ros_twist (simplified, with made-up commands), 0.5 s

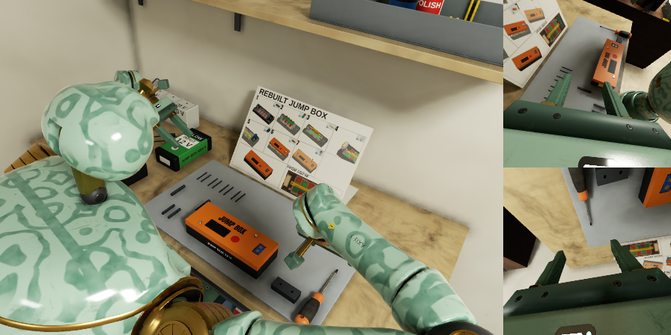R 449 -239 201, 47 0 -88, -10 99 -5, 80. L 453 280 230, 24 -78 -58, -95 -30 0, 55. Base. Camera -56 -440 804, 59 52 -61, 69 -72 5

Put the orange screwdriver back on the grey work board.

finished: true
